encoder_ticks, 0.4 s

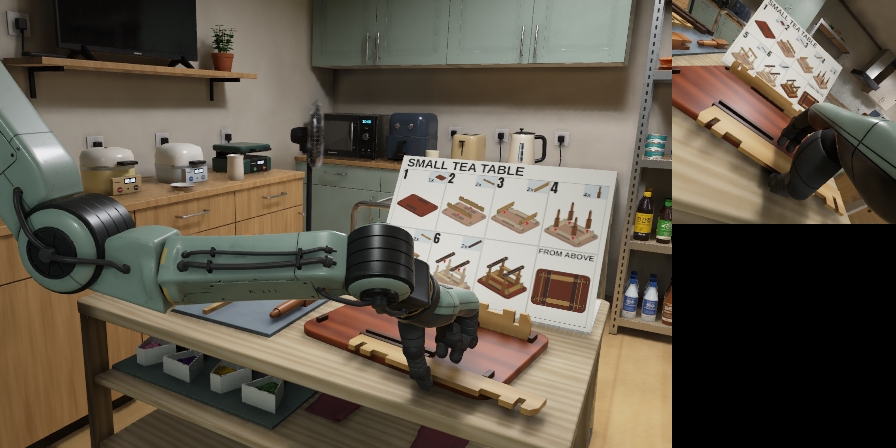R joints 77 30 66 47 -71 -66, 385 -597 28, 26 -8 -96, 92 -28 27, 48, tips 19 23 148, 31 89 150, 8 89 149, -13 52 68. Torso joints 655. Base. Camera -320 -729 381, 90 37 -22, 38 -92 2
2928,2387,2804,2585,1236,1295,48,19,23,148,31,89,150,8,89,149,-13,52,68,655,0,0,2048

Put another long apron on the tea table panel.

2981,2343,2774,2823,1289,1120,38,20,31,147,31,85,149,8,86,148,-13,49,76,655,0,0,2048
